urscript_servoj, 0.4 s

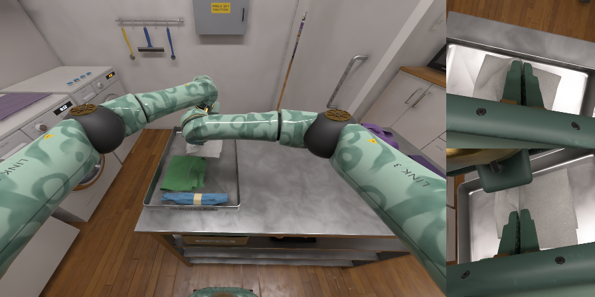R joints 95 -1 -99 77 65 -82 117, 620 87 101, 72 10 -69, 1 -99 -13, 3. L joints 96 5 -93 50 86 -82 -107, 719 81 101, 51 11 -85, 0 -99 -12, 3. Torso joints 299. Base. Head 0 45. Camera 163 0 477, 71 0 -71, 0 -100 0
servoj([1.6533, -0.0204, -1.7196, 1.3395, 1.1344, -1.4385, 2.0488]) # right
rq_move(249) # right
servoj([1.6743, 0.0933, -1.6258, 0.8774, 1.4939, -1.4317, -1.8667]) # left
rq_move(248) # left
set_torso([0.299])
set_base([0.000, 0.000, 0.0000])
set_head([-0.0001, 0.7858])

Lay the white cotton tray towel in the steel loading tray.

servoj([1.6137, 0.0403, -1.7470, 1.3925, 1.0773, -1.4206, 2.0616]) # right
rq_move(255) # right
servoj([1.6253, 0.0213, -1.6350, 0.7990, 1.4384, -1.3668, -1.8707]) # left
rq_move(255) # left
set_base([0.000, 0.000, 0.0001])
set_head([-0.0013, 0.7860])
